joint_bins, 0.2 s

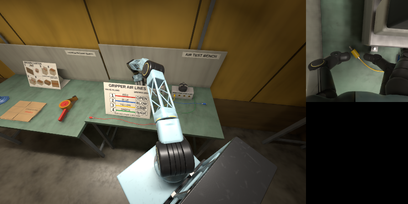R joints 31 75 29 48 -47 77 -137, 847 -368 851, -25 -22 -94, -70 71 2, 34, tips 0 -30 158, 30 121 159, 0 28 160, -30 123 158. Torso joints 560. Base. Camera 2 155 1709, 52 -41 -75, -62 -78 0

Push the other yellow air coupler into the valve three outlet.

128 129 128 127 128 127 128 57 128 128 128 128 130 126 128 128 128 128 128 128 128 128 128 128
